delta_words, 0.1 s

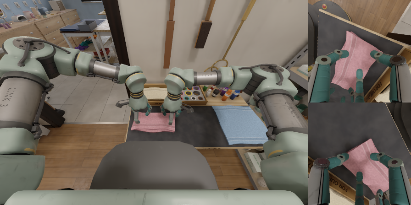R 91 482 313, 2 100 -9, -94 -1 -35, 59, tips 0 -38 146, 33 19 147, -33 19 146. L -78 478 320, 0 100 -9, -78 5 62, 60, tips 0 38 146, 33 -19 147, -32 -19 147. Base. Head 0 49. Camera 540, 0 75 66, 100 0 0

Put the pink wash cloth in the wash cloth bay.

R right 1 away 27 tipnear 1 ccw 4 tipleft 1 open 1t500500500i500500500m500500500 L right 3 down 1 away 25 tipnear 1 ccw 3 open 1t500500500i500500500m500500500 B500500500
